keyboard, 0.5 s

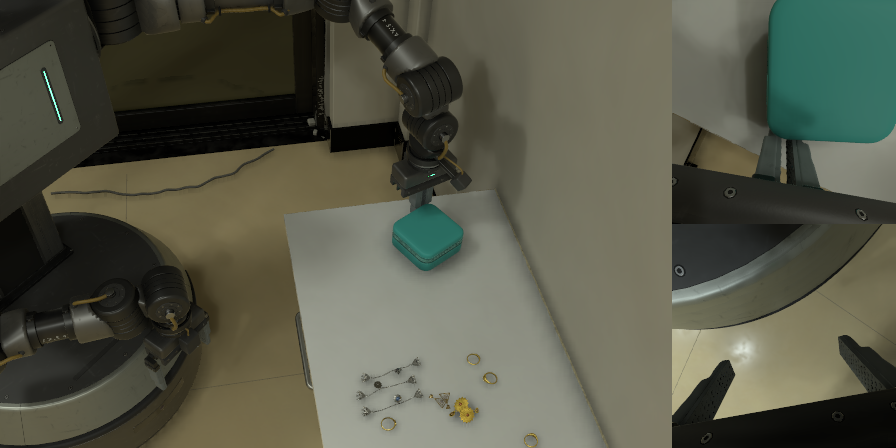R -275 1238 759, 0 100 0, 58 0 82, 110. L 167 1039 969, 1 100 -1, -88 0 -48, 7. Camera 1489, 1 75 67, 100 -1 0

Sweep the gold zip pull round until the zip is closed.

L> a20 f1 s16 q6 x7
